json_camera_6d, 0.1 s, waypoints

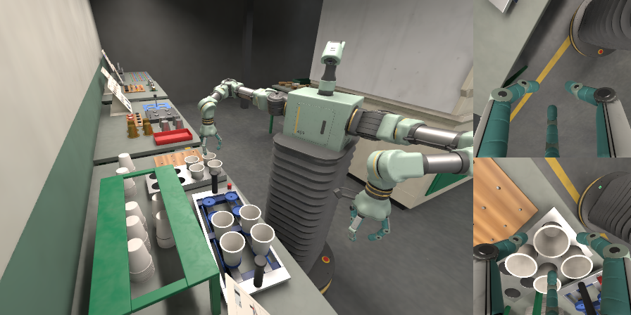R -156 -50 1225, -2 87 49, 70 36 -61, 87, tips 0 -52 146, 45 26 147, -45 26 147. L 374 227 660, -3 87 49, -5 -49 87, 48, tips 0 32 146, 27 -16 147, -28 -16 147. Base. Camera 708, 2 -87 -49
{"right": {"position": [-0.156, -0.050, 1.225], "rotation": [0.711, -0.332, 0.620, 0.703, 0.362, -0.612], "gripper": 0.087, "thumb": [0.000, -0.052, 0.146], "index": [0.045, 0.026, 0.147], "middle": [-0.045, 0.026, 0.147]}, "left": {"position": [0.374, 0.227, 0.660], "rotation": [-0.999, 0.000, -0.054, -0.048, -0.491, 0.870], "gripper": 0.048, "thumb": [0.000, 0.032, 0.146], "index": [0.027, -0.016, 0.147], "middle": [-0.028, -0.016, 0.147]}, "base": [0.000, 0.000, 0.000]}

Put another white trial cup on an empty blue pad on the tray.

{"right": {"position": [-0.157, -0.043, 1.231], "rotation": [0.723, -0.325, 0.609, 0.690, 0.374, -0.620], "gripper": 0.088, "thumb": [0.000, -0.052, 0.146], "index": [0.045, 0.026, 0.147], "middle": [-0.045, 0.026, 0.147]}, "left": {"position": [0.374, 0.228, 0.659], "rotation": [-0.999, 0.002, -0.054, -0.048, -0.491, 0.870], "gripper": 0.048, "thumb": [0.000, 0.032, 0.146], "index": [0.027, -0.017, 0.147], "middle": [-0.028, -0.016, 0.147]}, "base": [0.001, 0.000, 0.000]}
